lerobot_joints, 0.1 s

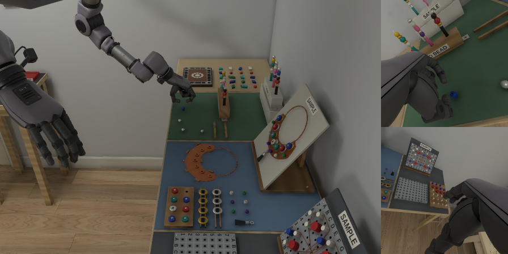R joints -17 71 133 38 -62 46, 430 -399 373, 0 0 -100, 100 0 0, 96, tips 15 -12 123, 26 105 124, 5 106 125, -16 106 122, -40 102 103. L joints -32 8 93 -34 -38 69, 258 378 39, 3 2 -100, -76 -65 -3, 11, tips 15 -28 108, 22 -65 110, 5 -43 74, -11 -40 66, -27 -38 59. Torso joints 783. Base. Camera 942 -742 777, -42 72 -55, 87 49 -1
{"right_j1.pos": -17.4, "right_j2.pos": 70.7, "right_j3.pos": 132.7, "right_j4.pos": 38.5, "right_j5.pos": -62.2, "right_j6.pos": 46.3, "right_grip.pos": 100, "right_thumb_x.pos": 15.0, "right_thumb_y.pos": -12.0, "right_thumb_z.pos": 123.1, "right_index_x.pos": 25.9, "right_index_y.pos": 105.4, "right_index_z.pos": 124.4, "right_middle_x.pos": 5.0, "right_middle_y.pos": 106.3, "right_middle_z.pos": 125.3, "right_ring_x.pos": -16.1, "right_ring_y.pos": 106.2, "right_ring_z.pos": 121.7, "right_little_x.pos": -39.7, "right_little_y.pos": 102.0, "right_little_z.pos": 103.2, "left_j1.pos": -31.8, "left_j2.pos": 7.8, "left_j3.pos": 93.3, "left_j4.pos": -34.0, "left_j5.pos": -37.8, "left_j6.pos": 69.3, "left_grip.pos": 12, "left_thumb_x.pos": 15.3, "left_thumb_y.pos": -27.8, "left_thumb_z.pos": 108.3, "left_index_x.pos": 22.5, "left_index_y.pos": -64.5, "left_index_z.pos": 109.7, "left_middle_x.pos": 5.0, "left_middle_y.pos": -43.2, "left_middle_z.pos": 74.3, "left_ring_x.pos": -11.3, "left_ring_y.pos": -39.8, "left_ring_z.pos": 66.1, "left_little_x.pos": -27.1, "left_little_y.pos": -37.7, "left_little_z.pos": 59.5, "t1.pos": 783.2, "forward.pos": 0.0, "left.pos": 0.0, "turn_left.pos": 0.0}

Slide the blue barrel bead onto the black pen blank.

{"right_j1.pos": -17.4, "right_j2.pos": 70.8, "right_j3.pos": 132.7, "right_j4.pos": 38.5, "right_j5.pos": -62.1, "right_j6.pos": 46.4, "right_grip.pos": 100, "right_thumb_x.pos": 15.0, "right_thumb_y.pos": -12.0, "right_thumb_z.pos": 123.1, "right_index_x.pos": 25.9, "right_index_y.pos": 105.4, "right_index_z.pos": 124.4, "right_middle_x.pos": 5.0, "right_middle_y.pos": 106.3, "right_middle_z.pos": 125.3, "right_ring_x.pos": -16.1, "right_ring_y.pos": 106.2, "right_ring_z.pos": 121.8, "right_little_x.pos": -39.7, "right_little_y.pos": 102.0, "right_little_z.pos": 103.2, "left_j1.pos": -31.3, "left_j2.pos": 7.7, "left_j3.pos": 91.7, "left_j4.pos": -34.8, "left_j5.pos": -36.9, "left_j6.pos": 70.2, "left_grip.pos": 11, "left_thumb_x.pos": 15.2, "left_thumb_y.pos": -27.9, "left_thumb_z.pos": 108.3, "left_index_x.pos": 22.7, "left_index_y.pos": -63.8, "left_index_z.pos": 109.7, "left_middle_x.pos": 5.0, "left_middle_y.pos": -43.2, "left_middle_z.pos": 74.4, "left_ring_x.pos": -11.5, "left_ring_y.pos": -39.8, "left_ring_z.pos": 65.6, "left_little_x.pos": -27.3, "left_little_y.pos": -37.6, "left_little_z.pos": 58.9, "t1.pos": 783.2, "forward.pos": 0.0, "left.pos": 0.0, "turn_left.pos": 0.0}
